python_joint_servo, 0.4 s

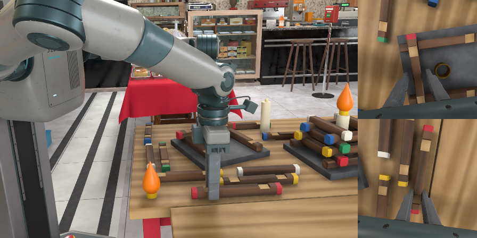R joints 110 33 -126 99 -76 64 37, 622 -214 815, 0 0 -100, 34 -94 0, 21. L joints 82 32 -79 113 86 -98 121, 544 116 847, 0 0 -100, 66 -76 0, 46. Torso joints 594. Base. Camera 746 -917 1213, -26 92 -30, 96 27 -2
right.servo_j([1.919, 0.583, -2.198, 1.734, -1.331, 1.116, 0.654])
right.gripper.move(0.021)
left.servo_j([1.423, 0.559, -1.379, 1.967, 1.494, -1.717, 2.105])
left.gripper.move(0.046)
torso.move(0.594)
base.move(0.000, 0.000, 0.000)

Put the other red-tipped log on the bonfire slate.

right.servo_j([1.983, 0.591, -2.173, 1.737, -1.273, 1.180, 0.633])
right.gripper.move(0.001)
left.servo_j([1.471, 0.586, -1.345, 1.951, 1.553, -1.755, 2.042])
